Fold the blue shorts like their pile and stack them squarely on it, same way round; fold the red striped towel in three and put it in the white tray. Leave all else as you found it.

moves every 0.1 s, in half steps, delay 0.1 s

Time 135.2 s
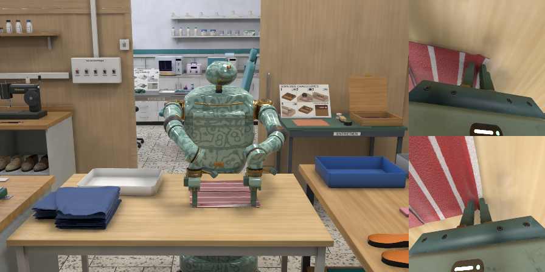C513 R488675661500600500498500400013e463601727 L551675661500600500498500400013e585614726

R501504502500500500496 L501504502502500499497
R500504504 L503504505
R499502507502500499497 L502504508500500500497
hold
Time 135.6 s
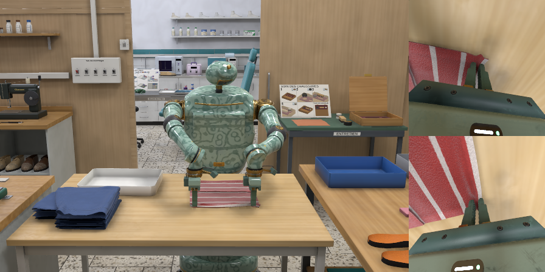C513 R488675662500600500498500400005e462600727 L551675662500600500498500400004e586615726

R500504504
R500504504500500500500
R499502503500500500497
L501504502502498499505
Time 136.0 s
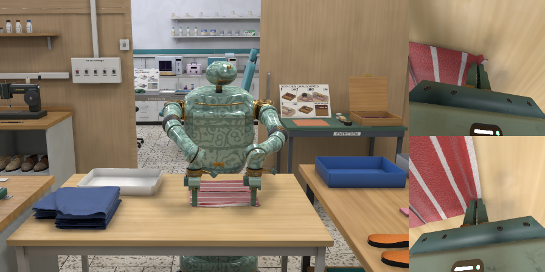C513 R488675662500600500498500400005e461600726 L551675662500600499497499400004e586615726

R501504502
hold
L502504504500500500500
R501504502500500500505
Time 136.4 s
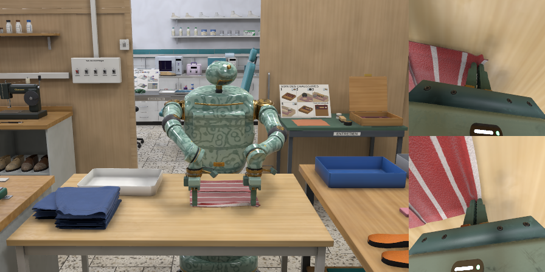C513 R488675662500600500498500400003e461600727 L551675662500600500498500400004e586615726

hold
R499502503500500500505
hold
hold
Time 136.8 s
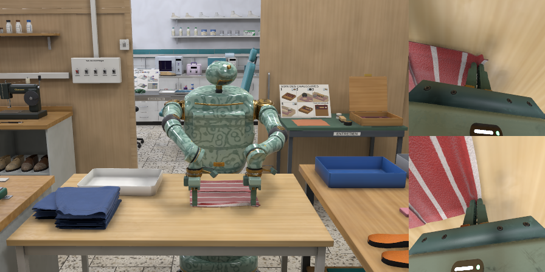C513 R488674662500600499498499400004e460599726 L551675662500600500498500400004e586615726

hold
R499488507500500500500 L501490506500500500500
R500472513498500501500 L502474513497500499500
R500462518496500500500 L501462517496500500500
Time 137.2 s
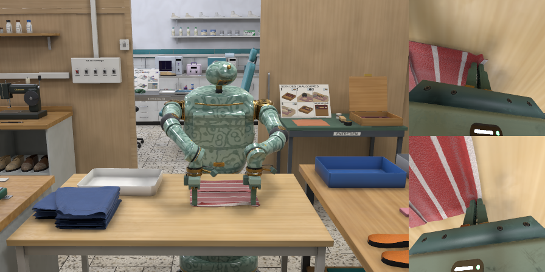C513 R488672663500600499498499400004e457596726 L551672663500600499498499400004e589614726

R500460522496500500500 L500458520496500500500
R500460522496500500500 L500458522496500500500
R500460524496500500500 L500458524496500500500
R498456529496500500500 L502456528496500500500
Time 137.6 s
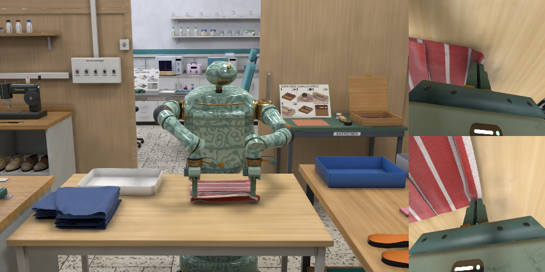C513 R488663668500600494498494400004e449586728 L551664667500600494498494400004e597612727

R498454534496500500500 L500452533496500500500
R499454540497500499500 L501452539496500500500
R499456545497500499500 L502456546496500500500
R499460549496500500500 L500462551496500500500
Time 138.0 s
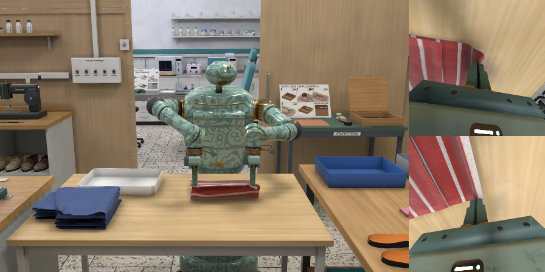C513 R488654676500600490498490400003e441576731 L551654675500600490498490401004e606607729

R500466555496502500500 L501466557496500500500
R499472563496502500500 L501470564496500500500
R499478569496500500500e470460525 L501476568496500500500
R499486572496500502500 L501486572496500500500
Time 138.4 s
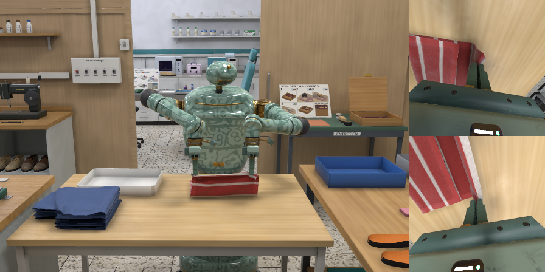C513 R488647689500599486498486401003e434568736 L552648688500599486498486401004e614603732

R499494572496500502500 L501494572496500500500
R499508569496500500500 L502508570497500499500
R500518566496500500500 L500518566497500499500
R499526563 L501524562498500501500
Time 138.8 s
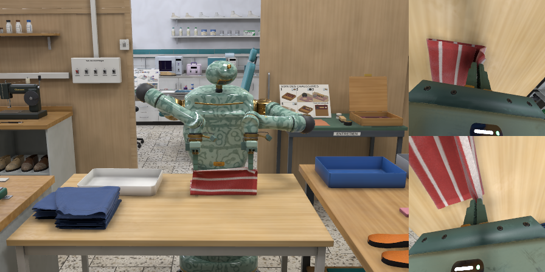C513 R489649703500598482498482402003e429564740 L552649703500598482498482402004e621602736

R500528555498500501500 L501528557498500501500
R499532549 L502534550500500500500
R499536545503500501500 L501536544
R499540540 L500538538502500499500
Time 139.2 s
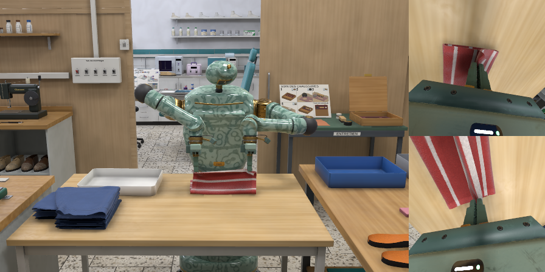C513 R489655714500598481498481402003e428566739 L552656713499598481498481402004e624606738

R500540533 L500538533
R499538527502500499500 L502538528504500500500
R499536525504500500500 L502538523504500500500
R499536521504500500500 L500536518504500500500
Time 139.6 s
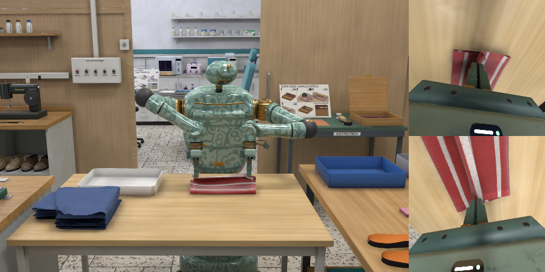C513 R489664720500599484498484401003e429570737 L552664719499599484498484401004e624611740

R499534516504500500500 L499534516504500500500
R500522509504500500500 L501520511
L502506504
hold
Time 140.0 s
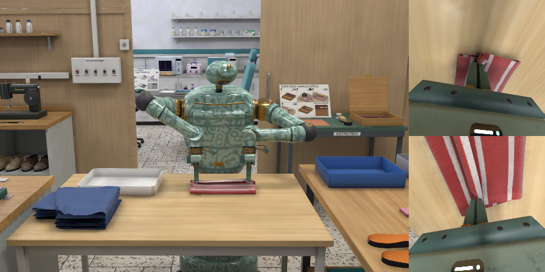C513 R489669722500599486498486401003e430574735 L552669722499599486498486401004e624614741

hold
R494500510503500501500 L495500509504500498500
R490500516507500501500 L492498515508500498500
L493498512
R497498504
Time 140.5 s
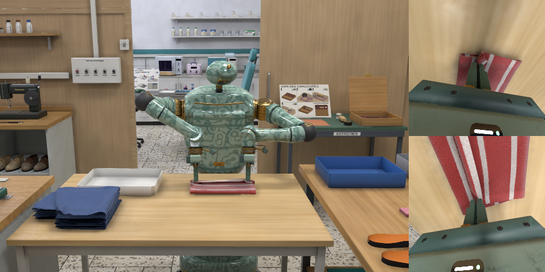C513 R488669724500599489498489401003e428574736 L551669723500599489498489401004e623613739

hold
hold
R498500519506500499534 L501498517506500499533
R499500531511500499500e498498501 L501500530511500499500
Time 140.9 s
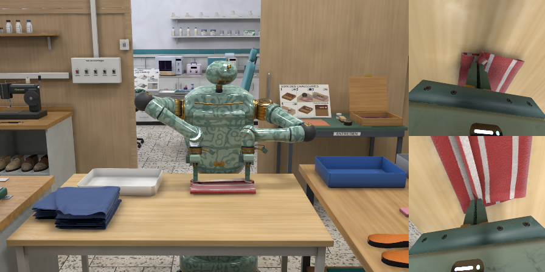C513 R488669724500599489498489401003e428574736 L551669724500599489498489401004e623613739

R500500524507500501500 L500500524509500500500
hold
hold
hold
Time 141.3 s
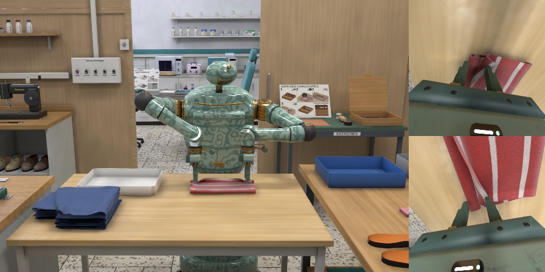C513 R488669728500600494498494400037e428574736 L551669728500600495498495400037e623613739

hold
R500494509502500499500 L501494511502500499500
R500490518504500500500 L500490520504500500500
R499484521504500500500 L500484520504500500500
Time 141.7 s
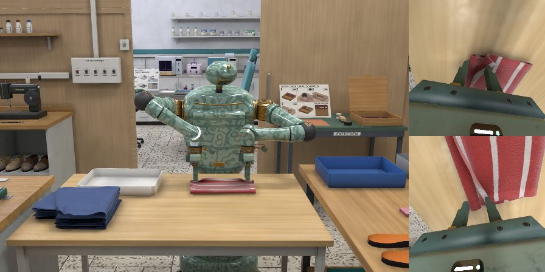C513 R488668729500600495498495400037e428573736 L551668729500600496498496400037e623613739

R501480515504500500500 L501480515504500500500
R500476509504500500500 L500476509504500500500
R499474503504500500500 L499474503
R501474497 L499474498502500499500
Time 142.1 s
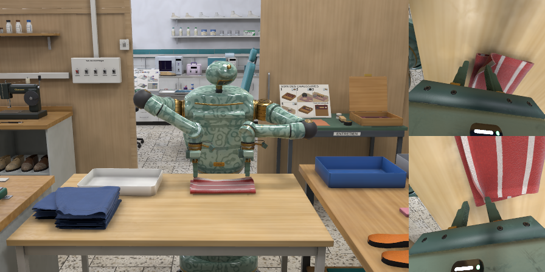C513 R488663732500600499498499400037e427570738 L551663731500600499498499400037e624608738

R500478496 L500476496
R501486497
L500496500
hold
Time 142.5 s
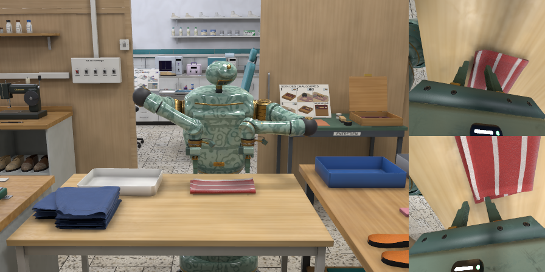C513 R488660731500600499498499400037e426569739 L551660731500600500498500400037e623606738

hold
hold
R507504486500500500523 L495502485500500500523
R513510472 L490508469e490516494
R514518465 L489518463
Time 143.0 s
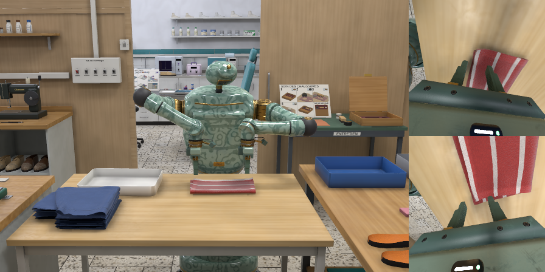C513 R489661728500600500498500400060e428570738 L550661728500600500498500400060e622607737

R513524467 L490526465
R508532479 L493532477
R504538489500500500500 L497538488
R500538496 L500540496
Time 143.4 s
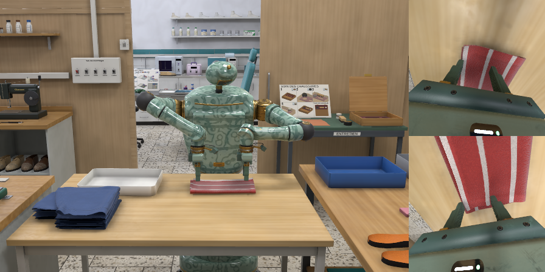C513 R491668723500600500498500400060e431575734 L549668722501600500498500400060e620613737

R499536498 L501536497
R500522500 L500522500
hold
hold
